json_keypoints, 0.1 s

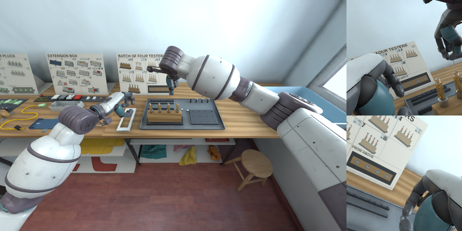R 823 3 153, 1 -1 -100, 98 -18 1, 0, tips 24 43 133, 28 71 136, 9 56 80. L 703 218 134, 45 -40 -80, -85 7 -51, 10, tips 24 -36 133, 26 -80 135, 9 -54 92. Base. Head 0 45. Camera 231 0 546, 71 0 -71, 0 -100 0
{"right": {"points": [821.5, 3.9, 273.2, 813.0, 4.6, 153.0, 832.7, 1.0, 153.3], "thumb": [24.5, 42.7, 133.3], "index": [27.6, 70.5, 135.7], "middle": [9.0, 55.6, 80.2]}, "left": {"points": [648.7, 265.8, 230.3, 689.7, 219.4, 126.3, 715.7, 217.3, 142.0], "thumb": [23.8, -36.3, 133.2], "index": [26.5, -80.0, 135.2], "middle": [8.7, -54.2, 92.4]}, "base": [0.0, 0.0, 0.000], "head": [0.000, 0.786]}

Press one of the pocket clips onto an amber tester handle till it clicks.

{"right": {"points": [795.2, 51.8, 293.2, 785.8, 50.9, 173.1, 805.7, 53.1, 173.2], "thumb": [25.5, 48.7, 130.3], "index": [28.5, 64.5, 132.8], "middle": [9.0, 56.1, 79.1]}, "left": {"points": [648.9, 265.7, 230.1, 689.9, 219.3, 126.1, 715.9, 217.2, 141.8], "thumb": [23.9, -35.8, 133.2], "middle": [8.0, -54.0, 92.0]}, "base": [0.1, 0.0, 0.000]}
